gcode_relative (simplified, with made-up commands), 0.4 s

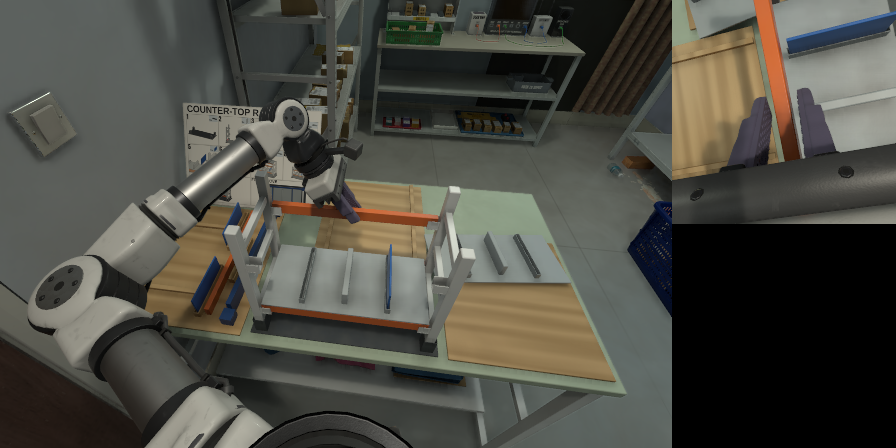R 719 -58 1037, -10 -54 -84, -98 18 0, 24. Base. Head -2 45. Camera 251 -3 1468, 71 -3 -70, -4 -100 0

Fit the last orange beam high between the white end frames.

G91 G1 X2.2 Y8.9 Z24.8
